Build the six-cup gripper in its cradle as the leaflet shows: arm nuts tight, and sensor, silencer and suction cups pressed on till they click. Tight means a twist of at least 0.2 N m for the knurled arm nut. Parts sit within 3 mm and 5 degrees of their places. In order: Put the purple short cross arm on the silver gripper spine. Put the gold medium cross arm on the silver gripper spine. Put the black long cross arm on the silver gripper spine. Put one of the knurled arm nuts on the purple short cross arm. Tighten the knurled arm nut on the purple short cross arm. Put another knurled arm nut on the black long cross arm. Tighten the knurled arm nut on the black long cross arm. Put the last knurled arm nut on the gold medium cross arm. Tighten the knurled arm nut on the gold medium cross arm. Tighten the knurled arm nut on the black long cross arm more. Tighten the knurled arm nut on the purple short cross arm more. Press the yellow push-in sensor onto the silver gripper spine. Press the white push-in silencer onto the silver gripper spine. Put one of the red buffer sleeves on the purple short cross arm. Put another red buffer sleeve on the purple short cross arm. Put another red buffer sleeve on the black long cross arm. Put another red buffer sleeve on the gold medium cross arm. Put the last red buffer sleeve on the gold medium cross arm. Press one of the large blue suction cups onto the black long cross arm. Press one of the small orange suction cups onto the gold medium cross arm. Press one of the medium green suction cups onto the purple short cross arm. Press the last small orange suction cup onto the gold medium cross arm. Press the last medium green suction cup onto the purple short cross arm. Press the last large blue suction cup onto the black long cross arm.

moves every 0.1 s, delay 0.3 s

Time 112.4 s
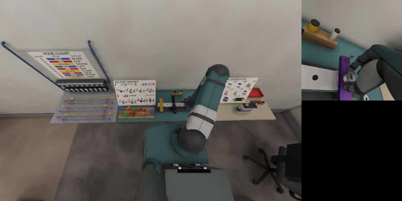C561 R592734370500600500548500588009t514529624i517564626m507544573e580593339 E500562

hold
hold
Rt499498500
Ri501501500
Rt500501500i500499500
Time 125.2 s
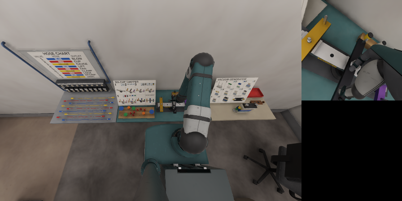C561 R554729360493593465518536592028t515516624i515573625m506544574e555581345 E500562

R502500514500500500500i500507501
R509500508500502500500i500501500
R512500503500503500500i500497500
R511499498500503500500
R510500496500503500500i500498500
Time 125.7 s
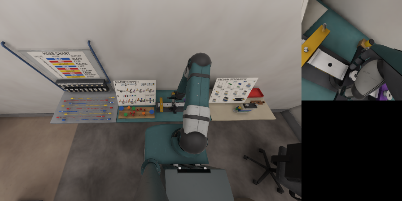C561 R555729367494593464517536592031t515516624i515581626m506544574e555582345 E500562

R510500495500503500500
R510500492500503500500i499496499
R509500489500503500500
R507500486i499493499
R505501483500502500500i500492500
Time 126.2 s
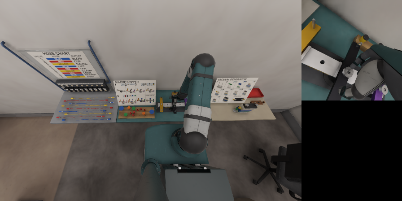C561 R560729365492593465522536591032t515516624i515582626m506544574e559582344 E500562

R500501484i501492500
R492500488499499500500
R487500495499496500500i500501500
R487500500500496500500i500503500
R488500504500497500500
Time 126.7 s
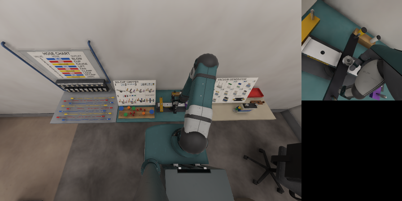C561 R560729359491593466524536590028t515516624i515575625m506544574e560582344 E500562

R489500506500497500500
R490501509500497500500i501505501
R492501512500497500500
R495501515i500507501
R497500517500498500500
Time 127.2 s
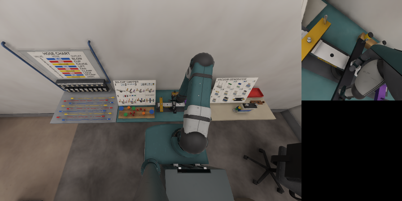C561 R554729360493593465518536592028t515516624i515574625m506544574e555582345 E500562

R502500513500500500500
R509500508500502500500i500499500
R512500503500503500500i500498500
R511499499500503500500
R509500496500503500500
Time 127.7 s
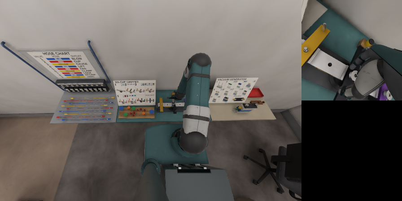C561 R555729367493593464517536592031t515516624i515580626m506544574e555583345 E500562

R509500494500503500500i499497499
R510500492500503500500
R509500490500502500500i499494499
R507500486500502500500i500493500
R505500483500502500500i501493500
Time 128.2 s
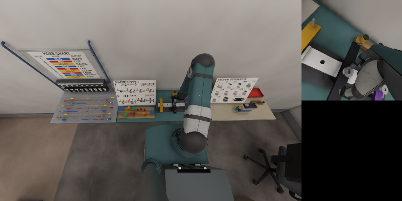C561 R560729365491593465522536591032t515516624i515582625m506544574e559582344 E500562

R500500484i501492500
R492501488499499500500i501494500
R487501495500497500500i500501500
R487500500500496500500i500503500
R490500502500497500500
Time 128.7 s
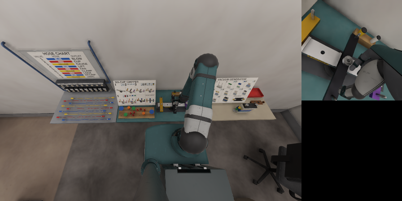C561 R560729359491593465524536590028t515516624i515574625m506544574e560582344 E500562

R495500502i500504500
Ri500505501
hold
Ri500506501
R497501503500499500500
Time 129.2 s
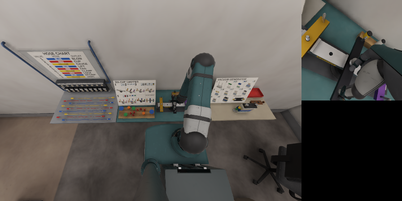C561 R556729359492593465520536591028t515516624i515574625m506544574e557582345 E500562

R493501506500498500500i500507500
R492501509500497500500i501507500
R493501512i501508500
R496501515500498500500i500509500
R498500517500498500500
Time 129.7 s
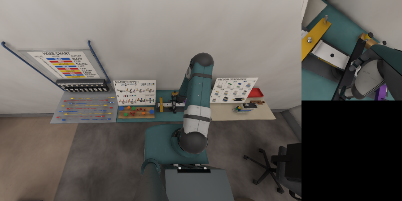C561 R554729360493593465518536592028t515516624i515574625m506544574e555582345 E500562

R502500515500500500500i499506500
R508500509500502500500i499498500
R512500502500503500500i499495500
R512499498500503500500i500495500
R510500496500503500500
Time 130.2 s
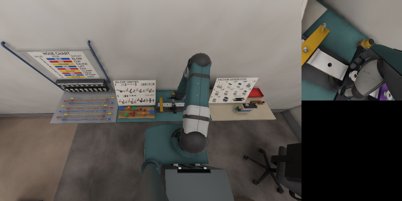C561 R555729367493593465517536592032t515516624i515583625m506544574e555583345 E500562

R509500495500503500500i500497500
R509500492500503500500
R509500489i499495500
R507500486499502500500i500494500
R505501483499503500500i500492500
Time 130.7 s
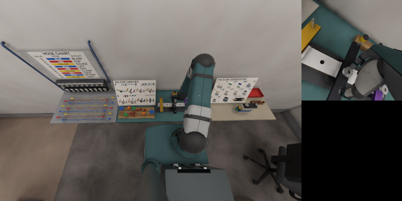C561 R560729365492594466522535591032t515516624i515582626m506544574e559582344 E500562

R500501484500501500500i501492499
R492500488500498500500i501494499
R487500495500497500500i500501500
R486500500500496500500i500503501
R488500504500496500500
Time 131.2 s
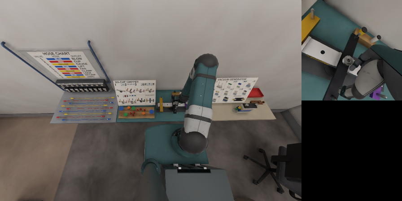C561 R560729359491593466523535591028t515516624i515574625m506544574e560582344 E500562

R489500506500497500500i500504500
R490501509500497500500i500505500
R492501512i500506500
R495501515500498500500i500507500
R498500517500498500500i500508501
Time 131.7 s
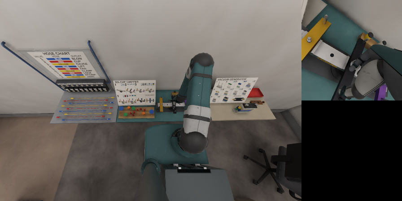C561 R554729360493593465518536592027t515516624i515573625m506544574e555582345 E500562

R503500514500500500500
R509500508500502500500i500499500
R511500502500503500500
R511499499500503500500i500497500
R510500496500503500500
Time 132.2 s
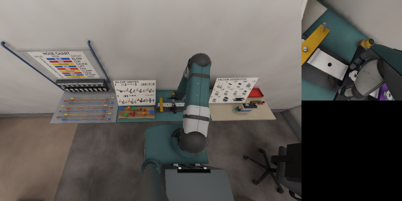C561 R555729367494593465517536592031t515516624i515581626m506544574e555583345 E500562

R510500494500503500500
R510500492500503500500i499496500
R509500490500503500500i499495499
R507501486i499493499
R505501483499502500500
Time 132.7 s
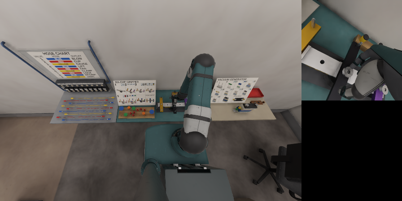C561 R560729365492594466522535591032t515516624i515582626m506544574e559583344 E500562

R500500484i501493500
R492500488500499500500
R487500495500496500500i500501500
R486500500500496500500
R488500504500497500500i500503500
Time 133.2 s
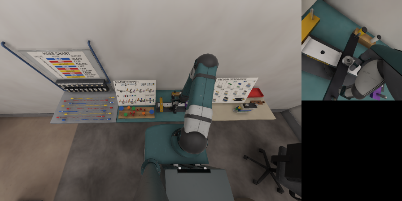C561 R560729359491593466524535590028t515516624i515575625m506544574e560582344 E500562

R489501506500497500500
R491501509500497500500i501505501
R492501512500497500500i500506501
R494500515i500507501
R497500517500498500500i500508501
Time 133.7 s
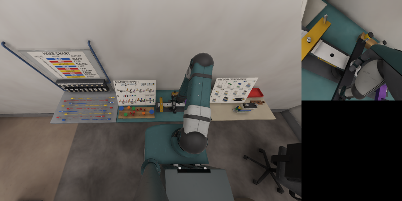C561 R555729360493593465518536592027t515516624i515573625m506544574e555582345 E500562

R503500514500500500500i500506500
R509500508500502500500i500499500
R512500505500503500500
R512500505500503500500i499497500
R509500503502502500500
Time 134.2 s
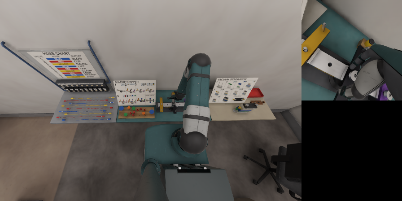C561 R555730367493593465517536592031t515516624i516581626m506544574e555583345 E500562

R505501501506501499500
R502504500510500498500
R500505499513500497500
R500506499514500497500
R501506500515500497500
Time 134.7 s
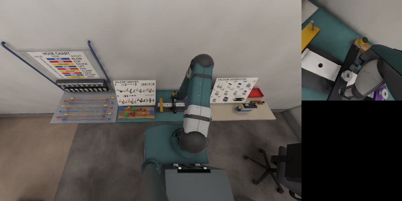C561 R559730369494596473520528594030t515516624i515578626m506544574e557584345 E500562

R501506500514500497500
R500504500511500498500
R500503499507500499500
R500501500504500499500
R500500500
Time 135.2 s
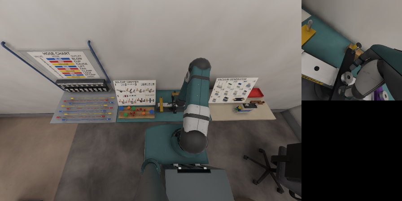C561 R559733370499600497521503598030t515516624i515578626m506544574e558592347 E500562

R500500500500500500500
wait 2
Rt500505500i500494500
hold
Ri500493500
Rt500504500i500493500
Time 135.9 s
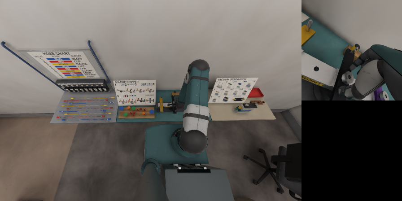C561 R559734370500600500521500598030t515516624i515578626m506544574e558593348 E500562

Rt500504500i500492500
Rt500504500i500492500
Rt500505500i501492500
Rt500505500i501492500
Rt500505500i500497499
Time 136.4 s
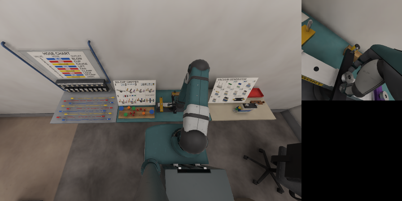C561 R559734370500600500521500598017t515523625i515567626m506544574e558593348 E500562

Rt500502499i501494498
Rt500506498i501491497m500500498
Rm500500497
Rt500505499m500500497
Rm500500497
Rm500500497
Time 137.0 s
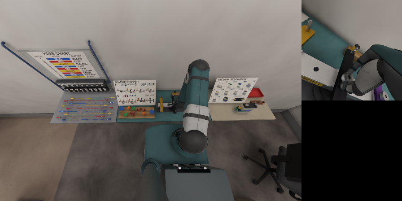C561 R559734370500600500521500598011t515527624i515562626m506544572e558593347 E500562

Rm500500497
hold
Rm500500497
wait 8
Rt500502499i500498499m500500501
Rt500496500i500504500m500500502
Rt498495500i501504500m500500503
Rt493497500i507502500m500500503
Rt487502500i512498500m500500503
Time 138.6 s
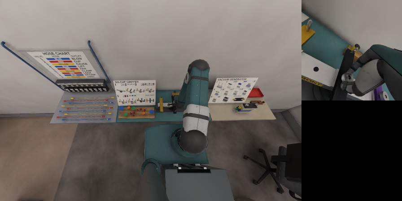C561 R559734370500600500521500598012t515526624i515563626m506544567e558593347 E500562

Rt485506500i514494500
Rt490508500i510493500m500500502
Rt498508500i503493499
Rt504508500i497492499
Rt506508500i494492499m500500501
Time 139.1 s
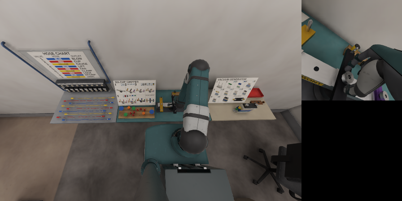C561 R559734370500600500521500598012t501526624i529562626m506544571e558593347 E500562

Rt506504500i496495499
Ri496496499
Rt507502499i496497498
Rt508502499i495497498
Rt509502499i494497498
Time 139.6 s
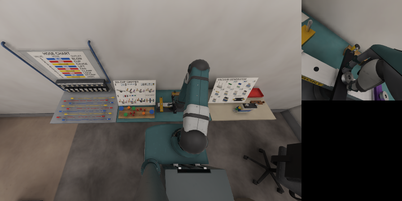C561 R559733370500600500521500598003t502533624i528556626m506544573e558593348 E500562

Rt510503499i494497498m500500501
Rt510504499i494496498
Rt509505499i494495498
Rt508505499
Rt504499500i497500500
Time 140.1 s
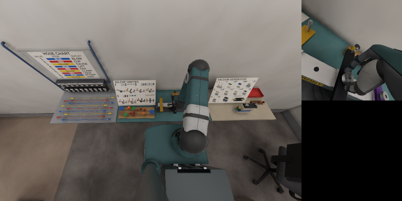C561 R559734370500600500521500598009t508528624i521561626m506544573e558593347 E500562

Rt503496500i499503500
Rt501495500i500504500
Rt496497500i504502500
R500500500t489501500i510499500
Rt485505500i514495500
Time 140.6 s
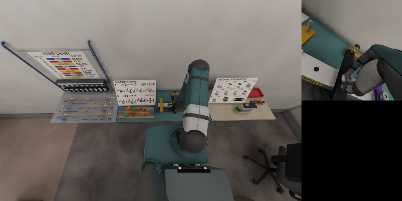C561 R559734370500600500521500598015t515524624i515565626m506544574e558593348 E500562

Rt487508500i512493500
Rt494508499i505493499
Rt502508500i499492499
Rt506508499i495492498
Rt507505500
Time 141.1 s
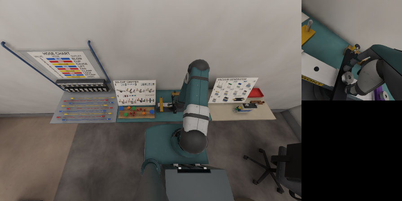C561 R559734370500600500521500598010t499528625i531561626m506544574e558593348 E500562

Ri496495499
Rt506503500i496496499
Rt507502499i495497498
Rt509502499i494497498
Rt510502499i493497498
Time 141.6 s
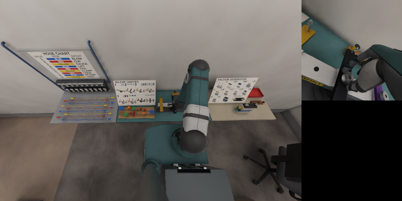C561 R559734370500600500521500598003t502532624i528557626m506544574e558593348 E500562

Rt510503499i493496498
Rt510505499i494495498
Rt509506499i496494498
Rt505499500i497500500
Rt503497500i498502500
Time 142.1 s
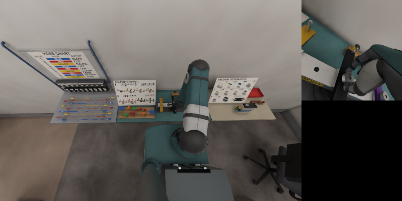C561 R559734370500600500521500598011t510527624i518562626m506544574e558593348 E500562

Rt501495500i499504500
Rt498496500i502503500
Rt492499500i508500500
Rt487504500i513496500
Rt486507500i514493500
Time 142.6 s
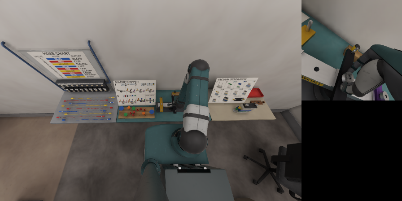C561 R559734370500600500521500598017t514523624i516566626m506544574e558593348 E500562

Rt491508499i508493499
Rt499508500i501493499
Rt505508500i496492499
Rt506508500i495492499
Rt506504500i496495499
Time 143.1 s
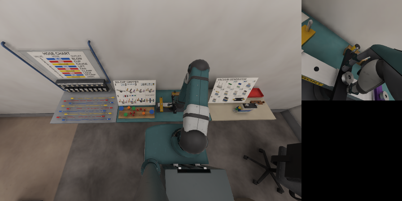C561 R559734370500600500521500598006t499530624i531558626m506544574e558593348 E500562

Ri496496498
Rt507502499i495497498
Rt508502499i494497498
Rt510502499i494497498
Rt511503499i494496498
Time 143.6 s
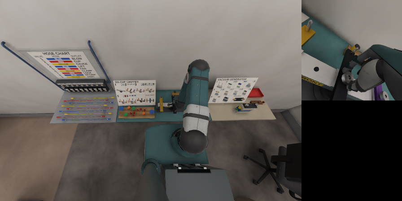C561 R559734370500600500521500598004t502532624i527558626m506544574e558593348 E500562

Rt511503499i494496498
Rt510504499i494495498
hold
Rt505498500i498501500
Rt504495500i499504500
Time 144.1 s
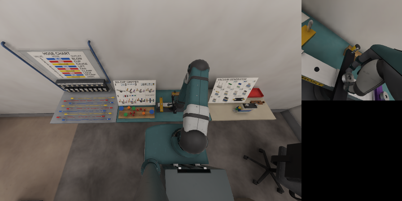C561 R559734370500600500521500598011t510527624i518562626m506544574e558593348 E500562

Rt502495500i500504500
Rt495498500i505502500
Rt489502500i511498500
Rt485506500i514494500
Rt489508500i511493500
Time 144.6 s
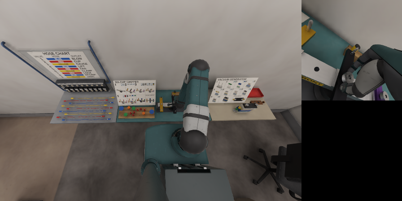C561 R559734370500600500521500598018t513522624i517566626m506544574e558593348 E500562

Rt495508500i504493499
Rt503508500i498493499
Rt506508499i495492498
Rt507505500
Rt506503500i496496499
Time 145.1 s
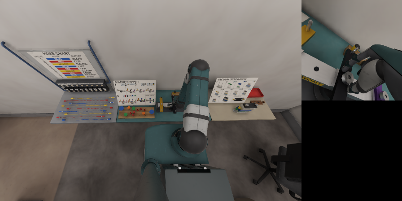C561 R559734370500600500521500598004t499532624i530557626m506544574e558593348 E500562

Rt507502500i496497499
Rt508502500i495497499
Rt510502499i494498498
Rt512502499i494498498
Rt513502499i493497498
Rt513503500i494496499
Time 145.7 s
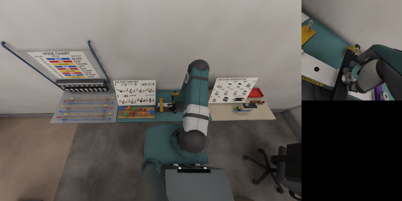C561 R559734370500600500521500598004t501531624i526558626m506544574e558593348 E500562

Rt513505500i495495499
Rt506505499i497495499
Rt503501499i498500499
Rt502496500i498505500
Rt502495500i498506500
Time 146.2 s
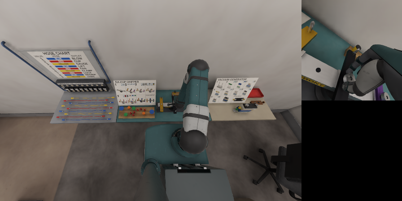C561 R559734370500600500521500598010t513527624i517561626m506544574e558593348 E500562

hold
hold
R500500500
hold
R500500500t500501500
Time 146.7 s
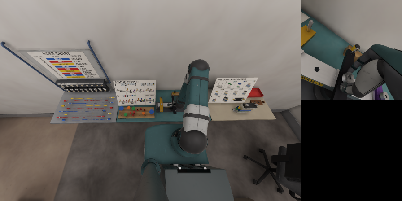C561 R559734370500600500521500598018t515523624i515566626m506544574e558593348 E500562

Rt500502500i500503499m500499500
hold
R500499500t500498500i500505499
R502489499t500496500i500505500
R506477498500502500500
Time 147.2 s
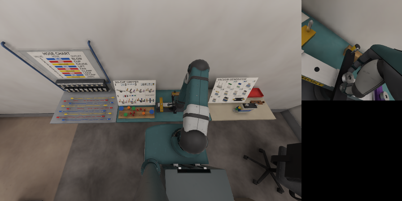C561 R559734370500600500521500598017t515523624i515568626m506544574e558593348 E500562

R521476493500506500500
R538481489500511500500
R549489487500514500500
R553495486500514500500
R554498485499514500500
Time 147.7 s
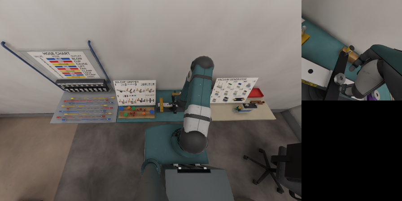C561 R565725368500600500527500596023t515520624i515573625m506543574e565584343 E500562

R554499484500514500500
R554501484500514499500
R555502484500514500500
R555504484500513500500
R554507484500512499500
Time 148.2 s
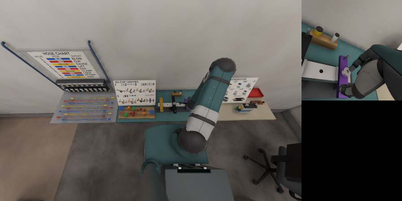C561 R592723360500600500552500585023t515520624i515573625m506543574e584582334 E500562

R553511484500512499500
R551515484500511500500
R548521485500510500500
R544528486500509499500
R534530489500506499500
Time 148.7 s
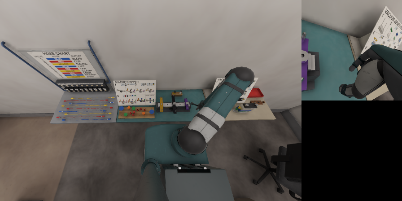C561 R621727353500600500571500571023t515520624i515573625m506543574e599588323 E500562

R523528492500504499500
R511518495
R504507498
R501501499500500500500
hold
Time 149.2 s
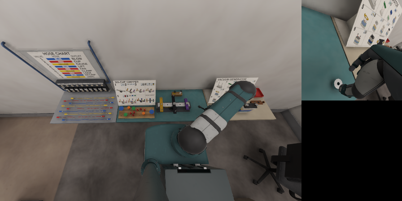C561 R638742347500600500579500561023t515520624i515573625m506543574e607602318 E500562

hold
R499513500
R499526501
R499530501
R499525500
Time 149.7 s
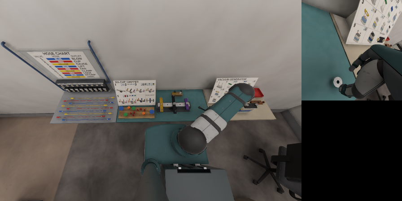C561 R639743347500600500579500561023t515520624i515573625m506543574e607605318 E500562

R499515499
hold
hold
hold
Rt500506500i500495500
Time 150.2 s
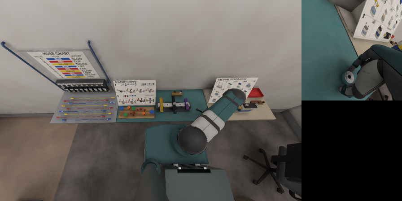C561 R638755347500600500579500561023t515520624i515573625m506543574e607615318 E500562

Rt500510500
Rt500504500i500495500
Rt500503500i500495500
Rt500503500i500495500
Rt500503500
Rt500499500i500498500
